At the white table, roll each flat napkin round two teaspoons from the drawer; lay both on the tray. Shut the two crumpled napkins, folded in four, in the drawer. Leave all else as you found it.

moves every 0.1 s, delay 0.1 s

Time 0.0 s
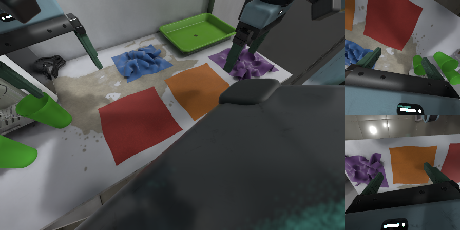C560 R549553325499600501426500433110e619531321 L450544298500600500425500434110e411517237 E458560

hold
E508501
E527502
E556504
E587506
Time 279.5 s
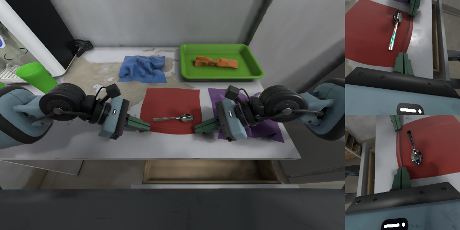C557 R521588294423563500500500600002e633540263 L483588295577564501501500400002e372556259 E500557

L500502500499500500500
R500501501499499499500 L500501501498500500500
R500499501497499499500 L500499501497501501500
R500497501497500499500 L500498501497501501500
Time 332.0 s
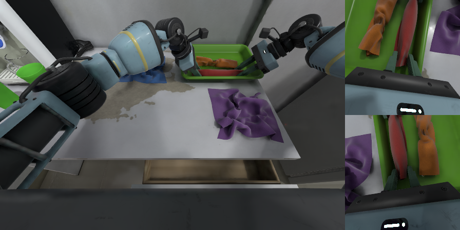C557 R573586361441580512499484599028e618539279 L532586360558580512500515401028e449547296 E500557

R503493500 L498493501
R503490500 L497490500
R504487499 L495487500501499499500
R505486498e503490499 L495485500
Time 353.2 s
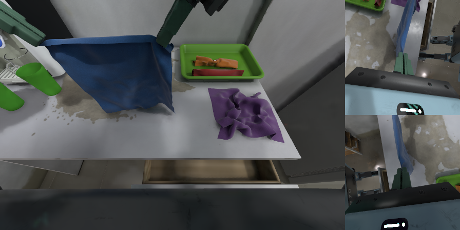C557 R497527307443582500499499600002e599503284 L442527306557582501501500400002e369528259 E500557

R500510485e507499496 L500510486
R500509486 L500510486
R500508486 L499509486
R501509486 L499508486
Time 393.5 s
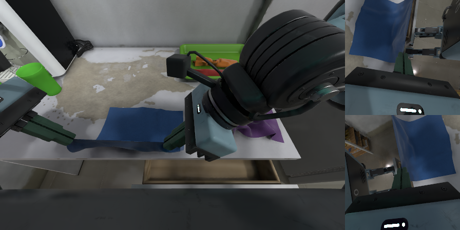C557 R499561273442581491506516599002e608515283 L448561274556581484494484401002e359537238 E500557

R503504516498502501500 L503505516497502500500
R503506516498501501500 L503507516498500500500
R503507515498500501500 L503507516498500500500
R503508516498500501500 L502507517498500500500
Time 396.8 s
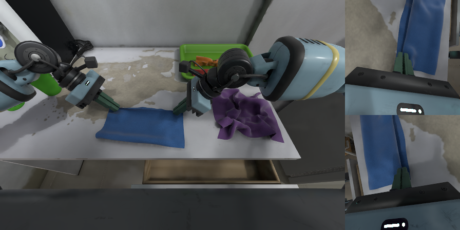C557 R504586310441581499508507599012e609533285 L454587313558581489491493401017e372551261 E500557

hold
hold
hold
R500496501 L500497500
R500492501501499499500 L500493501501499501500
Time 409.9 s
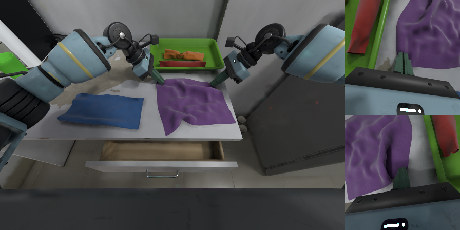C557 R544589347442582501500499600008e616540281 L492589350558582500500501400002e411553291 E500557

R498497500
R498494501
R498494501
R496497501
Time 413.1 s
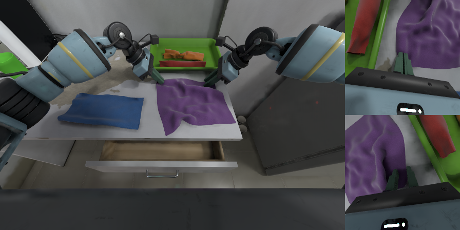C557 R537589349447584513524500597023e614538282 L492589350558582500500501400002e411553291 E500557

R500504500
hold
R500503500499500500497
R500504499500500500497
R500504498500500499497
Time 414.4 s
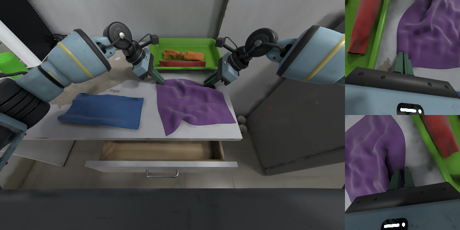C557 R537589347447584512524500597012e615538281 L492589350558582500500501400002e411553291 E500557

hold
R500504500500500499497
hold
R500504500499500500497
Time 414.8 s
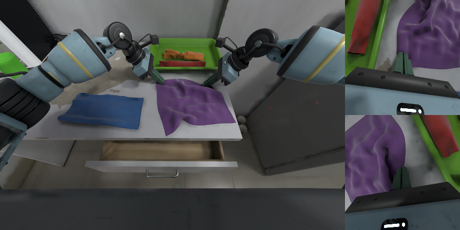C557 R536589347447584513524500597002e615538281 L492589350558582501500501400002e411553291 E500557

hold
hold
R500502500500500499506 L500501500
R500499500500499499500 L500499499
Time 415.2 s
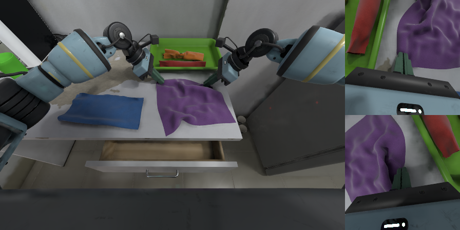C557 R536589347447584513524500597001e615538281 L492589350558582500500500400002e411553291 E500557

R500494500500498500500 L499494499
R500488501500497501500 L499488500
R501483502500496501500 L499483500
R500480502500495501500 L499480500499500501500
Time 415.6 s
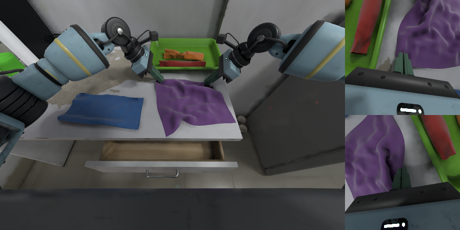C557 R537584347446584510519500598002e615537281 L492584350557582500500500400002e411551291 E500557

R500477502501495500500 L498476500500500501500
R500475503501495500500 L499474500
R500472504501495501500 L499472501501500500500
R500472504502495500500 L499473502502500500500
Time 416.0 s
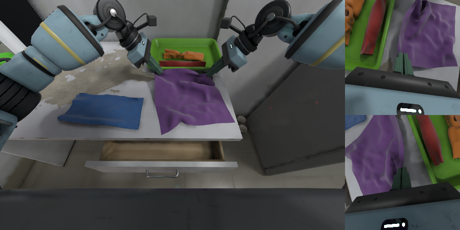C557 R537573348445583507512499599002e613533283 L491573350557582501500501400002e411545292 E500557

R501472504502495500500 L499472502502500500500
R501472504502495501500 L499472501502500500500
R500472504503495501500 L500471501503500500500
R500472504503496500500e494486503 L500471502503500500500
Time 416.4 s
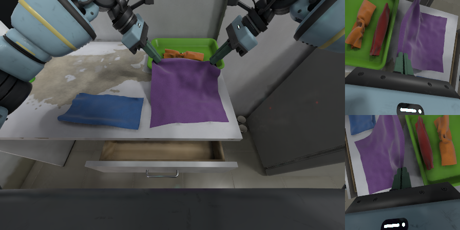C557 R537561350443582506504495600002e611529284 L491560350557582504500505400002e411539293 E500557

R501472504502497500500e494484502 L500472502502500500500
R501472504503498500500 L500472503503500500500
R500472505504499500500 L500472503504500500500
R500472504504499500500 L500472504503500500500
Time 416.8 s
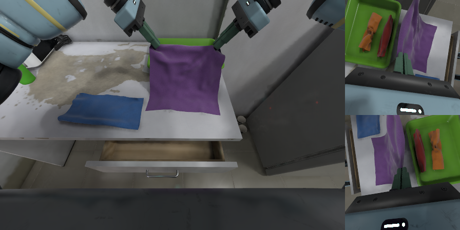C557 R537548352443582508501491600002e609523285 L491548352557582508500509400002e413533293 E500557

R500471504504500500500 L500471505503500500500
R500473504503500500500 L500472504504500500500
R500473504503500500500 L500473503504500500500
R500474504504500500500 L500474503504500500500
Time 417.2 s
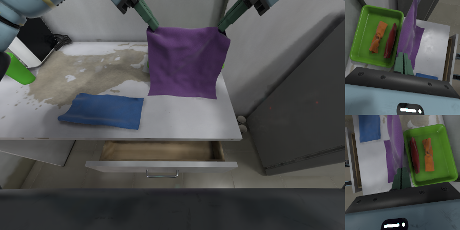C557 R537536353443581512500486599002e606517285 L491536353557582512500515401002e415525293 E500557

R500476504504500500500 L500476504503500500500
R500479503503500500500 L500479504503500500500
R500483502502500500500 L500483503
R500486502502500500500 L500486502502500500500
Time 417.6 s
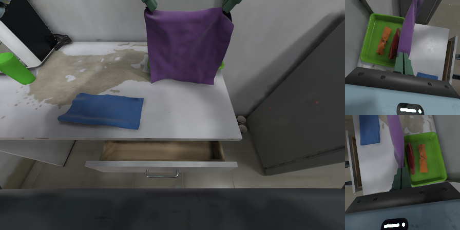C557 R537526354443581516500481598002e604513285 L490526355557581515500519402002e418520293 E500557

R500490502 L500491501
R500494501 L500495501501500500500
L500497501
hold
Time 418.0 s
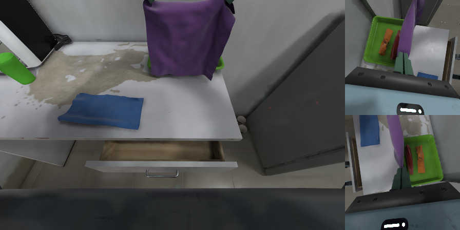C557 R537523355443581517500480598002e603511285 L491523355557581517500520402002e419518293 E500557

hold
hold
hold
R500500500
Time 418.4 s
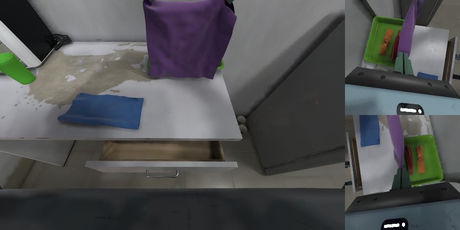C557 R537523355443581517500480598002e603511285 L491523355557581517500520402002e419518293 E500557

hold
hold
hold
hold
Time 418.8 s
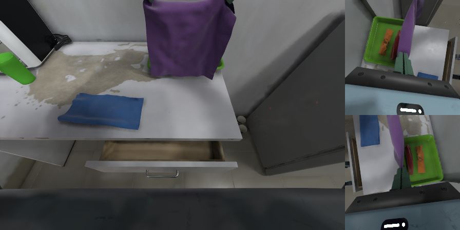C557 R537523355443581517500480598002e603511285 L491523355557581517500520402002e419518293 E500557

hold
hold
hold
hold
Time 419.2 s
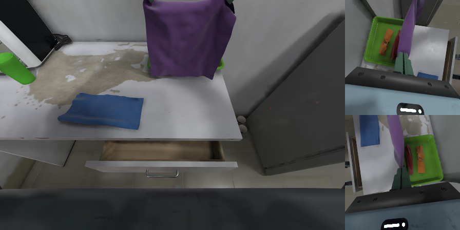C557 R537523355443581517500480598002e603511285 L491523355557581517500520402002e419518293 E500557

hold
hold
hold
hold
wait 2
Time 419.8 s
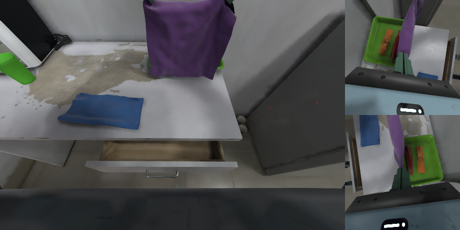C557 R537523355443581517500480598002e603511285 L491523355557581517500520402002e419518293 E500557

hold
hold
R500502498 L500502498
R500505496 L499505495
R501508492 L498509492
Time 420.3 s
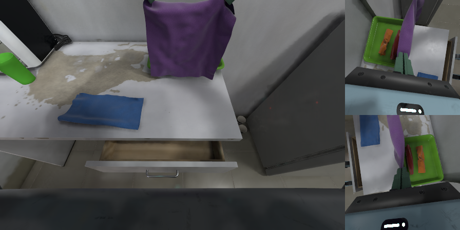C557 R537524354443581517500480598002e604512285 L490524354557581517500520402002e417519293 E500557

R501511489501500501500e515504493 L498512489500500499500
R501515486 L499515486
R502517483500499501500 L499517484
R501520482499499500500 L499519482
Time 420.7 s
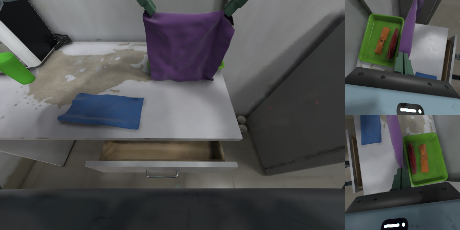C557 R538531348442580517500479598002e612515281 L490530348557580517500520402002e410525292 E500557

R500521481498500500500 L500521480499500500500
R500521480 L500521480
R501520480499500500500 L500521480498501500500
R501521479 L500521480
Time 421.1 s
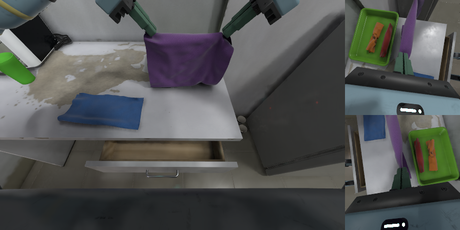C557 R538540339443580516500481598002e619520277 L490540339557580516500519402002e403531289 E500557

R500521480499499500500 L500521480499500500500e484510492
R500521480498499500500 L500521479499500500500
R500520480 L500520480
R500520479 L500521479499500500500
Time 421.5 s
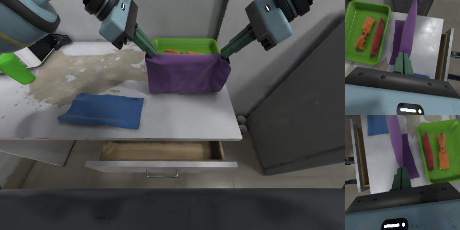C557 R538549331443581514500482598002e624524272 L490549330557581515500518402002e397536286 E500557

R500520478 L500520478
R500519478e512503487 L500519479
R500519479e511505488 L500519479
R500519479e511507488 L500520479
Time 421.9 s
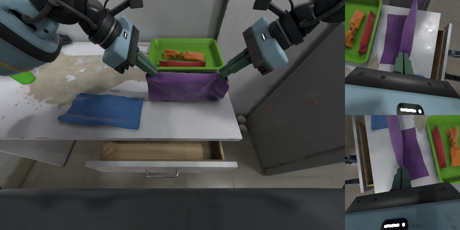C557 R538558321443581514500482598002e630527267 L490558321557581515500518402002e392541283 E500557

R500520478 L500520479
R500518479 L500519479
R500519478 L500519478
R501519478499500500500 L500518477
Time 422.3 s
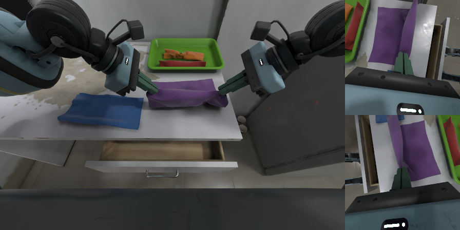C557 R538567311443581514500482598002e634530262 L490567311557581515500517402002e388545279 E500557

R500517477 L500517477499500500500
R500515475498500500500 L500516476498500500500
R500513474497500500500 L500514474497501500500e494503494
R500512473497500500500 L500512473497501500500
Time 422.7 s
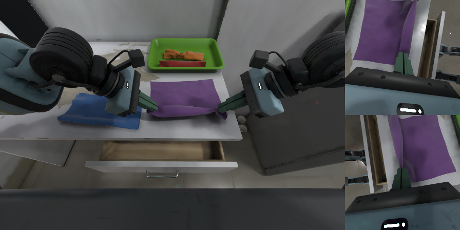C557 R538574300443581512500485599002e637533257 L490574300557581512500515401002e385548276 E500557

R500512474497500500500 L500511474497500500500
R500512475497500500500 L500512474497500500500
R500510476497499500500e505500491 L500511476498500500500
R500509479 L500509479498500500500
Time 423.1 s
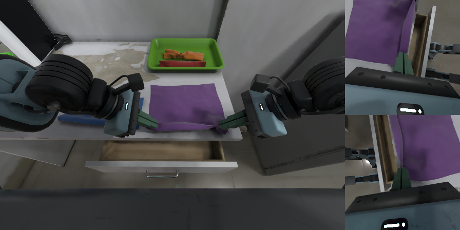C557 R538579289443581509500489599002e639534252 L490579289557581509500511401002e383551274 E500557

R500507483498500500500 L500507483498500500500
R500506488 L500506488498500500500
R501504493 L500504492
R500502496
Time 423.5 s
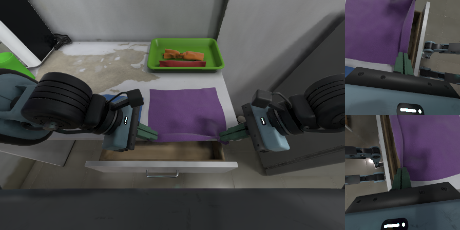C557 R538581284443582507500491600002e641535250 L490581283558581508500509400002e383552273 E500557

hold
hold
hold
R501498500 L500498500499500500500
R501496500499500500500 L500496499
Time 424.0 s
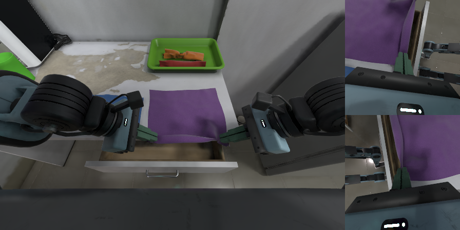C557 R538581283443582507500491600002e641535250 L490581283557582507500509400002e383552273 E500557

R500493499498500500500 L500494499499500500500
R500491499497500500500 L500491499498500500500
R500488498497500500500 L500487499497500500500
R500485498497500500500 L500485498496501500500
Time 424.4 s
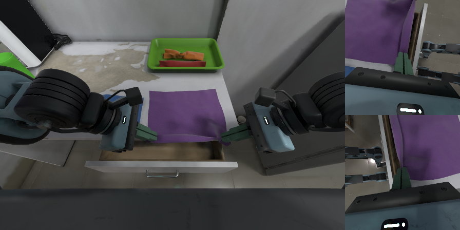C557 R538578283443582505500495600002e641533250 L490578283558582505500506400002e383550274 E500557

R500484498496500500500 L500485498495501500500
R500484498495500500500 L500484499495500500500
R500484500495500500500 L500484500496500500500e502488504
R500483502495500500500 L500483502496500500500
